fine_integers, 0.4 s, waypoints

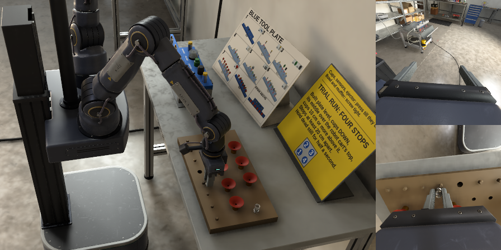R 359 -506 22, 0 0 -100, 1 100 0, 17. L -169 475 297, -86 -32 -41, -35 94 0, 110. Base. Camera -10 -1421 1102, 23 72 -66, 97 -25 6
35868,-50593,2220,-122,-31381,-3,1713,-16909,47454,29682,3529,-19682,2281,11000,0,0,0

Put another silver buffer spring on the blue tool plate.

35945,-50676,2946,-121,-31375,-5,1168,-16901,47444,29688,3524,-19678,2296,11000,-1,0,0
